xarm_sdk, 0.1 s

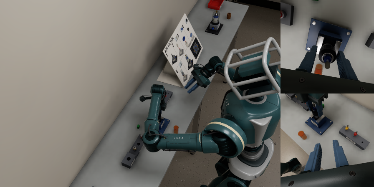R 401 -80 195, 41 58 -70, 87 -48 11, 25. L 477 108 92, 0 0 -100, 24 -97 0, 43. Base. Camera -209 1053 1549, 44 -52 -74, -79 -61 -5
right.set_servo_cartesian([401.3, -79.7, 195.0, 171.5, -44.7, 67.1])
right.set_gripper_position(194)
left.set_servo_cartesian([476.8, 107.8, 91.9, -179.9, 0.0, 14.1])
left.set_gripper_position(334)
base.move(0.0, 0.0, 0.0)

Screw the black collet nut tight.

right.set_servo_cartesian([401.3, -79.6, 194.9, 171.5, -44.7, 67.1])
left.set_servo_cartesian([476.8, 108.0, 91.7, -179.9, 0.1, 42.5])
base.move(-0.1, 0.1, 0.0)
